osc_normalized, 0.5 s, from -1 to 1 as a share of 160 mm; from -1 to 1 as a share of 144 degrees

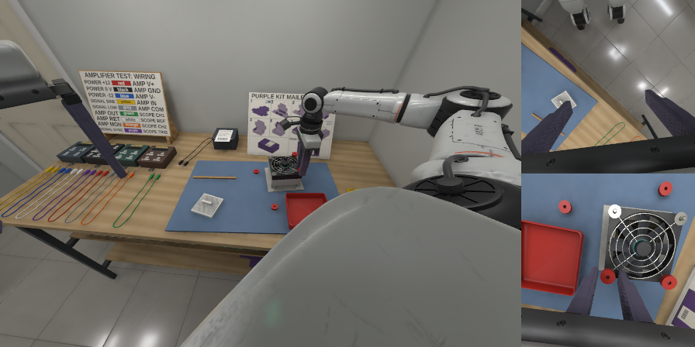R 359 -532 107, 0 0 -100, 72 -70 0, 34. L 441 15 363, 0 0 -100, 0 100 0, 128. Base. Head -47 43. Camera 127 -60 549, 50 -53 -68, -73 -69 0

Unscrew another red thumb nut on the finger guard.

[0.000, 0.000, 0.000, 0.000, 0.000, 0.000, 0.99, 0.000, 0.000, 0.000, 0.000, 0.000, 0.000, -1.00, 0.000, 0.000, 0.000, 0.000, 0.000]
